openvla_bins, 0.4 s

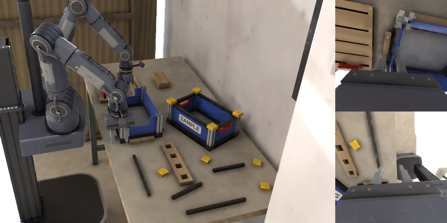R -192 114 1539, -5 84 55, -95 14 -30, 45. L -215 -101 1998, -5 84 54, 39 52 -76, 26. Base. Camera 1086, 4 -84 -54

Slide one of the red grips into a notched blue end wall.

128 128 128 128 128 128 104 107 114 140 130 81 97 60 128 128 128
